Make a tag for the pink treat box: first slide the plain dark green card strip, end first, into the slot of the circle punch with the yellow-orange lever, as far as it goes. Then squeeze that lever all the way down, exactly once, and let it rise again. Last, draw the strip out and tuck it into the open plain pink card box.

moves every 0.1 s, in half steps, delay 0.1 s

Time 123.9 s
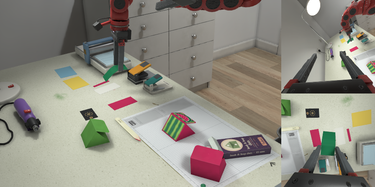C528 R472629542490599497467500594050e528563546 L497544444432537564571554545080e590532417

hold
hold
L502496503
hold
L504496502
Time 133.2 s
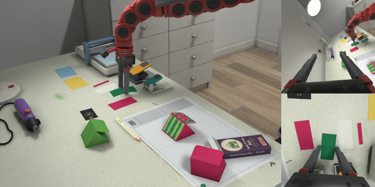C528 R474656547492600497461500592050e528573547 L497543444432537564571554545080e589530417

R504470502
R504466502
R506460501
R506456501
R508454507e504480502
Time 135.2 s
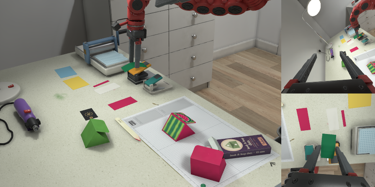C528 R487637563492600497461499592050e541573571 L497543444432537564571554545080e589530417

R528498539
R530498538e519514543 Le499496498
R530502538e520516540
R526502533
R521508525
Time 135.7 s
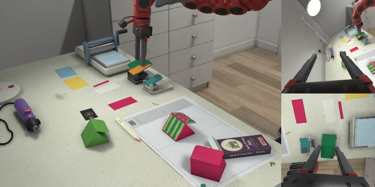C528 R492637571492600497461500592050e546575581 L497543444432537564571554545080e589530417

R515514517
R510518510
R506516505
R504510502
hold
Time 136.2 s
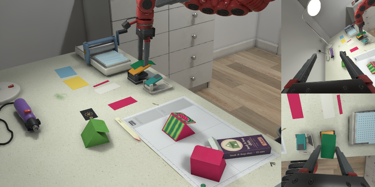C528 R495640574492600497461500592050e549577584 L497543444432537564571554545080e589530417

hold
hold
R503498500500500500510
hold
hold
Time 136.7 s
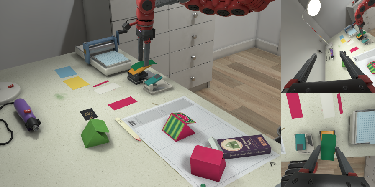C528 R495641574492600497461500592050e549578584 L497543444432537564571554545080e589530417

hold
hold
R503490500499500506500
R504482502495500511500
R509482506491500522500
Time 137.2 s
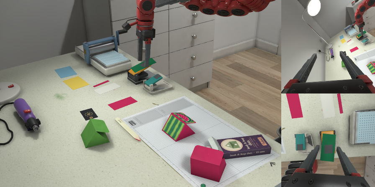C528 R495641574492600496461500592060e549578585 L497543444432537564571554545080e589530417

R513488508486500532500
R519494506484500539500e598536572
R522496503480500544500e610552566
R522494503479500545500e615556555
R521492505477500547500
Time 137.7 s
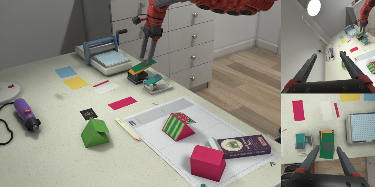C528 R497639576471595490461498592060e564582597 L497543444432537564571554545080e589529417

R521492505477500547500
R522492506479498545500
R518492507483500537500
R515492504487500529500
R508492501491500519500
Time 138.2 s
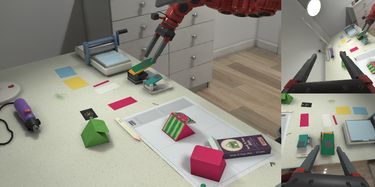C528 R501638577445580478462499592060e587590605 L497543444432537564571554545080e589529417

hold
hold
hold
R500500500504500495500
R499504498509500486500
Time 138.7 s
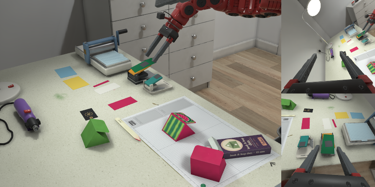C528 R502638577438575475462500592060e592592606 L497543444432537564571554545080e589529417

R496508498515498477500e442490485
R499510498518498474500e433492480
R499510498515498477500
R500510500511500485500
R500506500506500491500
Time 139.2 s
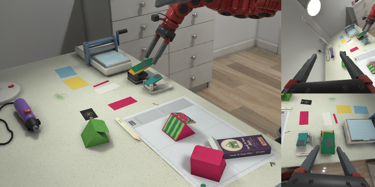C528 R501640577449584481461497592060e584590603 L497543444432537564571554545080e589529417

hold
hold
hold
R502498499500500500496
hold
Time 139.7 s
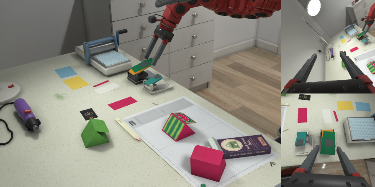C528 R501641577452586483460496592060e581590602 L497543444432537564571554545080e589529417

R503498500500500500496
hold
R503498500500500500496
hold
R502498499500500500496
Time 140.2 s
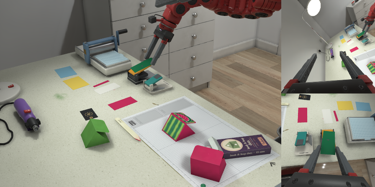C528 R501641577452586483460496592050e581590602 L497543444432537564571554545080e589529417

hold
hold
hold
R504488502
R505480504
R509474506498498504500
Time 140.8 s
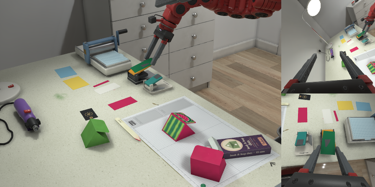C528 R501641577453586483460496592050e581590602 L497543444432537564571554545080e589529417

R512472509494494509500
R514474512491490512500
R516476515488488514500
R516478515487488517500
R518480514487488517500
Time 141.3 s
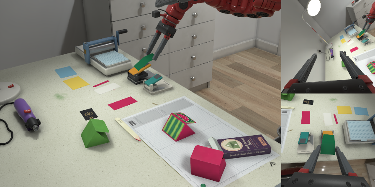C528 R503636579449583478457497590050e585589606 L497543444432537564571554545080e589529417

R518480514487488517500
R518478514487488517500
R516478515487488517500
R515480514489490515500
R510484510
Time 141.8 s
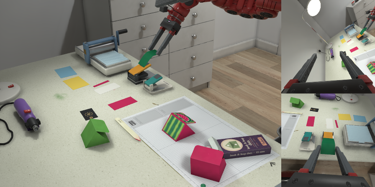C528 R506632582442574466449500586050e594592610 L497543444432537564571554545080e589529417

hold
R503494500500498503500
hold
hold
hold
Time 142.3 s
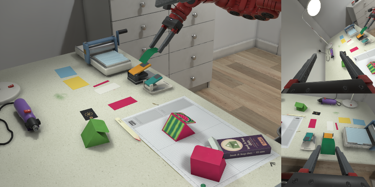C528 R507630583440571462447500585050e597593610 L497543444432537564571554545080e589529417

R516498508
R530500518
R543504525
R545510527e538510502
R538524524e532518496
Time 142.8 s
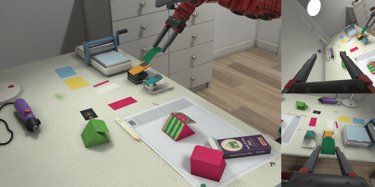C528 R511631585440571463447499585050e601593611 L497543444432537564571554545080e589529417

R527536517
R517544510
R511544505
R506532501
hold
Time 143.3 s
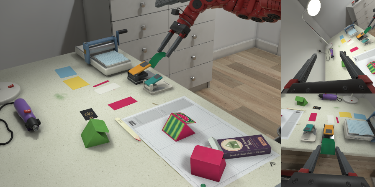C528 R516638588440570462447500585050e606597610 L497543444432537564571554545080e589529417

hold
hold
hold
R499512498
R498526497
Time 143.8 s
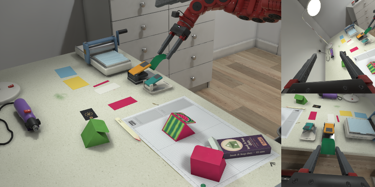C528 R516640588440571462447500585050e606598609 L497543444432537564571554545080e589529417

R498536497
R500538500
R502538503
R504536502
R503536500
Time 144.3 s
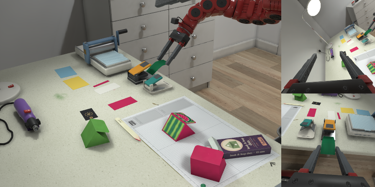C528 R515647588440570462447500585050e606601608 L497543444432537564571554545080e589529417

R500534497
R491526492
R479514485e475514486
R471504481
R467498479
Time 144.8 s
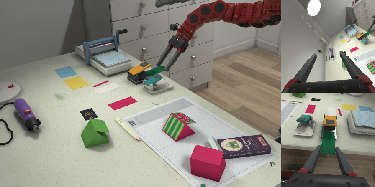C528 R513653586440571462447500585050e604604606 L497543444432537564571554545080e589529417

R469496481502500499500
R470496480502500496500
R471494481504500495500
R474494485505500494500
R478494487507500492500
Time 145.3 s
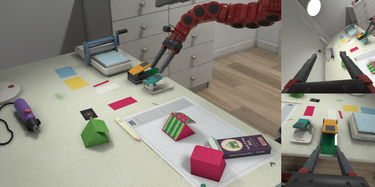C528 R507653582442572463446500584050e597604604 L497543444432537564571554545080e589529417

R479496488504500492500
R482498489504500492500
R485500489
R491500492
hold
